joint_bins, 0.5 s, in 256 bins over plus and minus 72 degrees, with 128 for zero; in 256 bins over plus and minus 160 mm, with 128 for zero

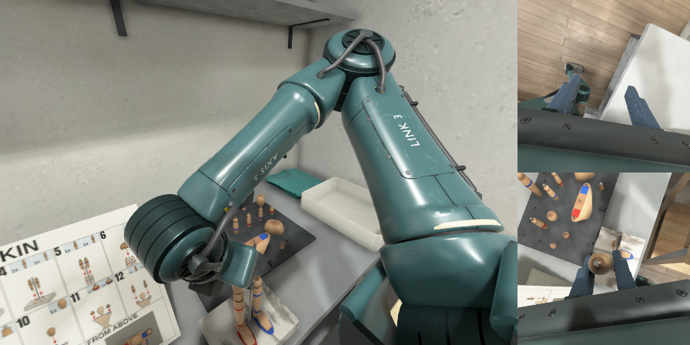R joints 132 29 -117 138 -81 94 158, 323 -197 212, 28 -50 -82, -88 -48 0, 27. L joints 126 4 99 126 -114 -61 -25, 182 512 170, 1 0 -100, 99 10 1, 66. Torso joints 363. Base. Head -40 26. Camera 100 -59 522, 69 -58 -44, -64 -77 0

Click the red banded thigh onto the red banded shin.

126 127 127 128 126 127 130 0 128 128 128 128 128 128 128 152 128 128 128 128 128 128
